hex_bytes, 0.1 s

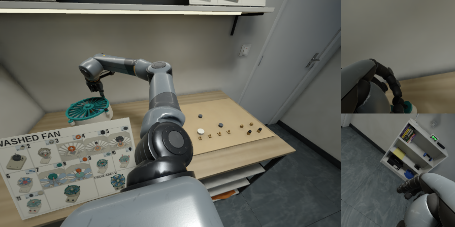R 438 285 -252, 0 100 0, 97 1 25, 96, tips 17 -13 122, 29 106 123, 6 107 125, -18 107 121. L -435 361 624, -4 100 4, 72 6 -69, 4, tips 17 -31 107, 25 -57 108, 6 -45 63, -14 -42 56. Base. Head 76 40. Camera 552, 0 64 77, 100 0 0

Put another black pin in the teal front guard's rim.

8008008008008008000008008008008008008008008008008008008007FE7FE813800800800FFF800800800800800800800800800800800800800800800800800
